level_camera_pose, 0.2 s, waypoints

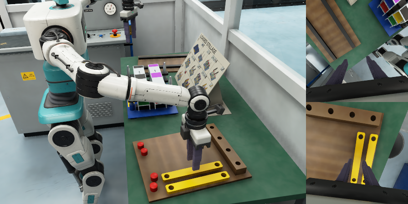R 114 656 621, 0 100 0, 25 0 -97, 37. L -151 501 1480, 0 100 0, -38 0 -92, 68. Base. Camera 1539, -2 55 84, 100 4 0
R528664405500600500525500403037 L462625620500600500462500408068 B500500500

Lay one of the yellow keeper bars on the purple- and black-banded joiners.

R528668405500600500525500403037
